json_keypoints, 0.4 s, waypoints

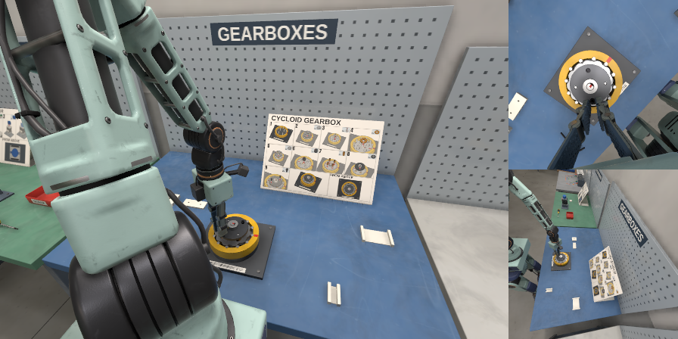R 336 89 100, 0 0 -100, -59 -81 0, 14. Base. Camera -72 -148 584, 80 25 -54, 28 -96 -3
{"arm": {"points": [335.7, 89.7, 220.0, 346.0, 103.0, 100.0, 326.2, 75.8, 100.0]}, "base": [0.0, 0.0, 0.000]}

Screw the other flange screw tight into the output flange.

{"arm": {"points": [335.3, 86.2, 220.1, 335.9, 96.2, 100.1, 333.9, 76.3, 100.1]}, "base": [0.0, -0.1, 0.000]}
